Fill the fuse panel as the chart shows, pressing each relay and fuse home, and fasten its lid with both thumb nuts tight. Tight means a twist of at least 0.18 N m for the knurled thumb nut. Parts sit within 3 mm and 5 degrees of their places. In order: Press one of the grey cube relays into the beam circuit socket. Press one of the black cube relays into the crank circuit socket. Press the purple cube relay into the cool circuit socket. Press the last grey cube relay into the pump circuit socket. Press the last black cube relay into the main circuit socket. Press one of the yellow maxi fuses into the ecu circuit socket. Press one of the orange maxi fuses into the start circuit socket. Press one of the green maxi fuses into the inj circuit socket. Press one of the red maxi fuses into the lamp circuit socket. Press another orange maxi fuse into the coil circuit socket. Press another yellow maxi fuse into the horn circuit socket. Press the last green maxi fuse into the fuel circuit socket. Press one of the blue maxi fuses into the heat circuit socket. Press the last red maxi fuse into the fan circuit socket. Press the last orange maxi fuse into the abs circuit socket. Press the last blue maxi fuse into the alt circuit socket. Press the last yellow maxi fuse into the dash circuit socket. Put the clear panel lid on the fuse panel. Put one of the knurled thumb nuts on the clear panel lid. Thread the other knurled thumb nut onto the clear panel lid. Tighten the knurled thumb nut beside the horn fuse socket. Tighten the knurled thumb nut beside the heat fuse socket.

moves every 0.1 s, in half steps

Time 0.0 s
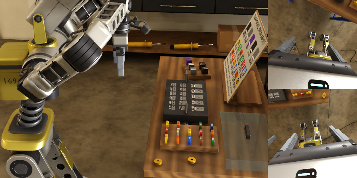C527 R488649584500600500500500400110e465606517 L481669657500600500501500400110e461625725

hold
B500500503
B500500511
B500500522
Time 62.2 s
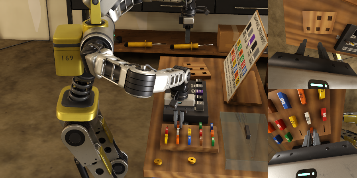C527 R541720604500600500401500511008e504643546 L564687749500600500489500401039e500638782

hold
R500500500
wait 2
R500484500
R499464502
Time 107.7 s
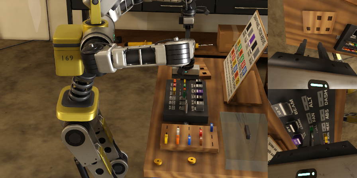C527 R552713656500600500401500511008e535637589 L564687749500600500489500401039e500638782

R500512500
R500514500
R500518500
R500518500
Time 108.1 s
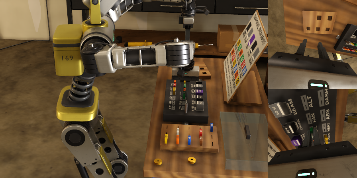C527 R552715656500600500401500511008e535638589 L563687749500600500489500401039e500638782

R500516500
R500520500
R500522500e502506504
R500520500e501500503
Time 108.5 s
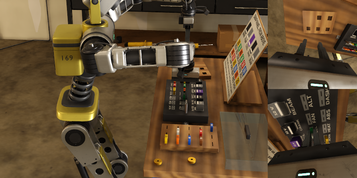C527 R552716656500600500401500511008e536639590 L563687748500600500489500401039e500638782

Re501500503
R500514500500500500500
hold
hold
R500508500
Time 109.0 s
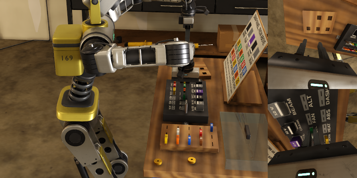C527 R552716656500600500401500511008e535638590 L563687749500600500489500401039e500638782

R500500500500500500514
hold
R500498500
hold
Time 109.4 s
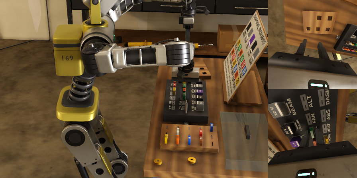C527 R552716656500600500401500511022e535638590 L564687749500600500489500401039e500638782

R500496500
R500486500
R501472498
R504454491
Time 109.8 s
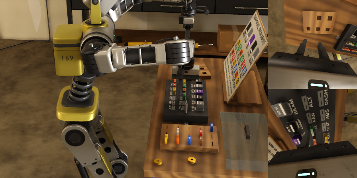C527 R552712656500600500401500511022e535636589 L564687749500600500489500401039e500638782

R508446477500500500504
R517458449
R528480421
R537496400
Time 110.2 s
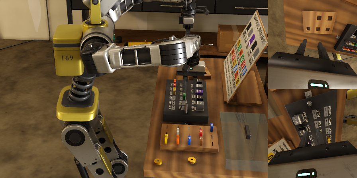C527 R556704643500600500401500511026e531633580 L564687749500600500489500401039e500638782

R541500390
R542500386
R542500386e460504440
R540502388
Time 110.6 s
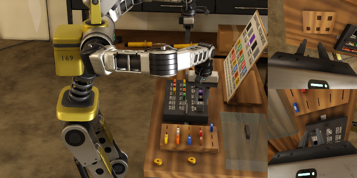C527 R564704622500600500401500511026e522635565 L564687749500600500489500401039e500638782

R540502392
R533514409
R525526433
R515534462
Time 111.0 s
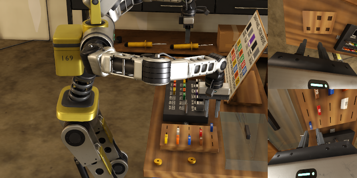C527 R571707603500600501401500511026e517639557 L564687748500600500489500401039e500638782

R508530484
R502520497
R500506500
hold
hold
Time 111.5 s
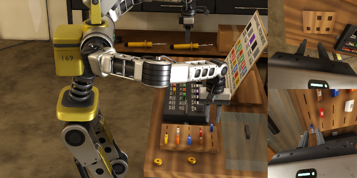C527 R572712601500600500401500511026e517640557 L564687749500600500489500401039e500638782

R500506500
R500516500
R499528502
R499534502
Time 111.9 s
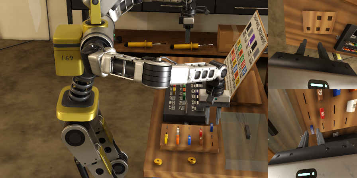C527 R572715601500600500401500511026e517642557 L564687749500600500489500401039e500638782

R500530500
R500522500
hold
hold
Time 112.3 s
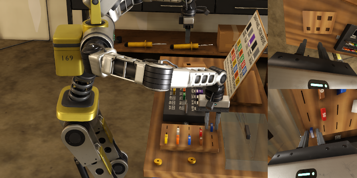C527 R572719601500600500401500511026e518644557 L564687749500600500489500401039e500638782

R500500500500500500474
hold
hold
hold
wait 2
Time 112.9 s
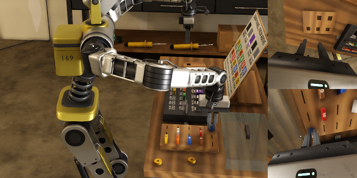C527 R572719601500600500401500511008e518644557 L564687749500600500489500401039e500638782

R500482500
R499460502
R498426506e491466496
R493400514e492454502
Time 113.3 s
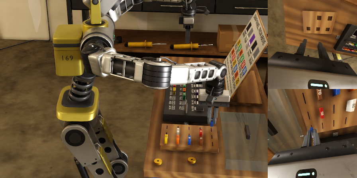C527 R572711601500600500401500511008e517640557 L564687748500600500489500401039e500638782

R477400542
R460422572
R448456597
R439482611
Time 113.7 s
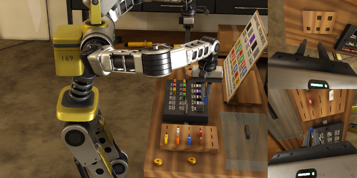C527 R564694615500600500401500511008e518632560 L564687749500600500489500401039e500638782

R435496617e534476551
R434500619e538474563
R435504617
R440508613
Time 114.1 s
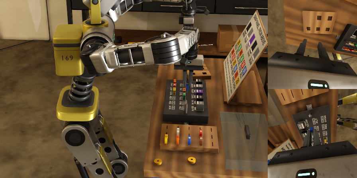C527 R550694640500600499401500511008e526627574 L564687749500600500489500401039e500638782

R449522596
R460540572
R476554544
R487560523
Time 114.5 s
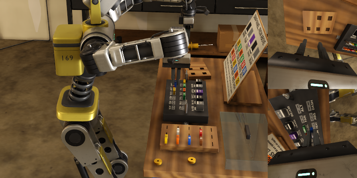C527 R541702656500600500401500511008e532629587 L564687749500600500489500401039e500638782

R496556509e511520517
R499544502
R501524498
hold
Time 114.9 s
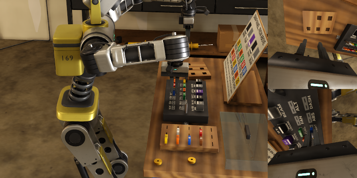C527 R541711657500600500401500511008e534633589 L564687749500600500489500401039e500638782

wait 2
R500500500
R500504500
R500510500
R500512500
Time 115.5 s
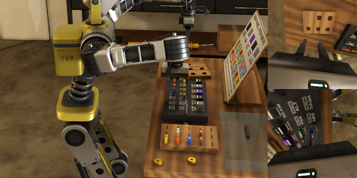C527 R541712657500600500401500511008e534633589 L564687749500600500489500401039e500638782

R500512500
R500512500
R500514500
R500516500
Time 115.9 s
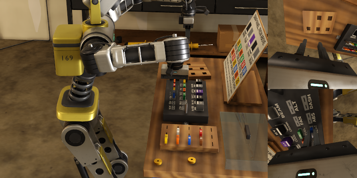C527 R541714658500600500401500511008e535634590 L563687749500600500489500401039e500638782

R500516500
R500518500
R500522500
R500526500
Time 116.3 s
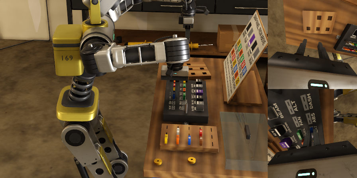C527 R541715658500600500401500511008e535635590 L563687748500600500489500401039e500638782

R498520499
hold
hold
R498510499
R498502499499500502514
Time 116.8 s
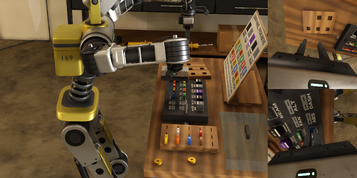C527 R541715658501600500401501511008e535635590 L563687749500600500489500401039e500638782

R498500499
R500498500
hold
R502496501
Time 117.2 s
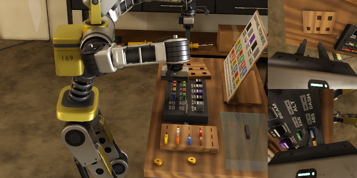C527 R541715658500600500401500511022e535635590 L563687749500600500489500401039e500638782

R500484500
R501468498
R502442489
R505424477500500500504
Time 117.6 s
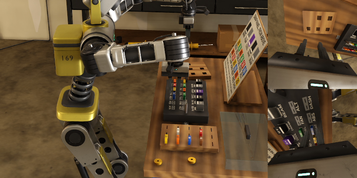C527 R541708657500600500401500511022e534632588 L564687749500600500489500401039e500638782

R515432448
R523456417
R530480396e456498411
R533494385e448506411
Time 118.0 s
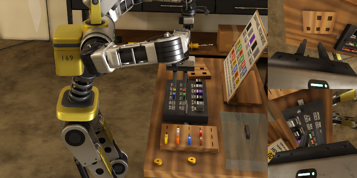C527 R546698641500600500401500511026e526628573 L564687749500600500489500401039e500638782

R535500382e445514413
R534500379e442520421
R534500379e441520430
R535502382e445522442
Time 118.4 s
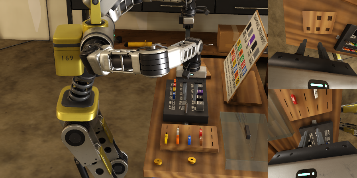C527 R553698615500600501401500511026e513632556 L564687749500600500489500401039e500638782

R534510383e450522453
R531520391
R522540419
R515560448
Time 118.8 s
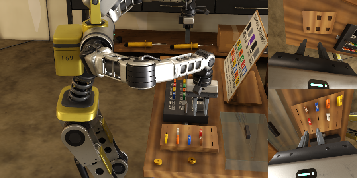C527 R559702593500600500401500511026e504637547 L564687748500600500489500401039e500638782

R508556477
R503540492
R501522498
hold
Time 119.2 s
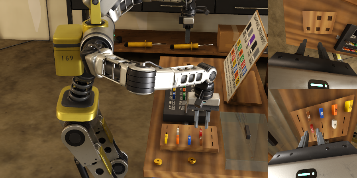C527 R560711590500600500401500511026e505641547 L564687749500600500489500401039e500638782

hold
hold
R499506502
R499516502
R499528502
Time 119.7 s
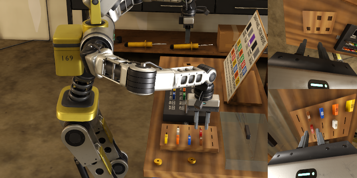C527 R560712590500600500401500511026e505641547 L564687749500600500489500401039e500638782

R500534500
R500530500
R500520500
R500510500
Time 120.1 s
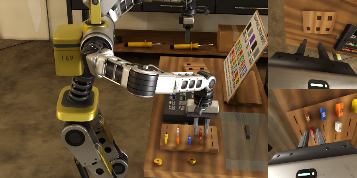C527 R560719590500600500401500511026e506643547 L564687749500600500489500401039e500638782

hold
hold
R500500500500500500474
hold
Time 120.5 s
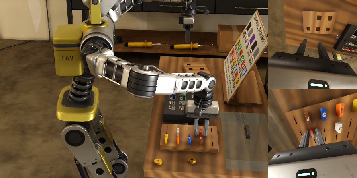C527 R560720590500600500401500511008e506644547 L564687749500600500489500401039e500638782

hold
hold
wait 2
R500484500
R500464500
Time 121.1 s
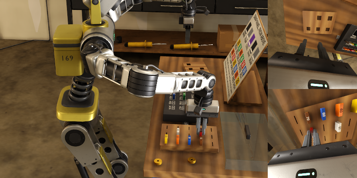C527 R560717590500600500401500511008e506643547 L564687749500600500489500401039e500638782

R499432504e493470500
R498408513
R495404537
R488418566
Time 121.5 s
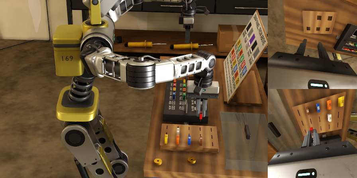C527 R559699595500600500401500511008e505637547 L564687748500600500489500401039e500638782

R483448594
R480476614
R479492623e559474560
R478498624e559472570
